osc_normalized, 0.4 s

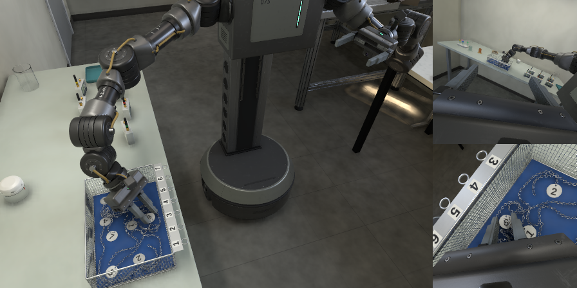R 594 -580 801, 40 43 -81, 73 -68 0, 26. L 425 104 1106, 26 -96 -7, -96 -27 10, 110. Camera 1110 -549 1534, -69 22 -69, 30 95 0

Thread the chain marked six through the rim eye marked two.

[0.005, -0.002, -0.009, 0.000, 0.000, 0.000, 0.36, 0.000, 0.000, 0.000, 0.000, 0.000, 0.000, -1.00]
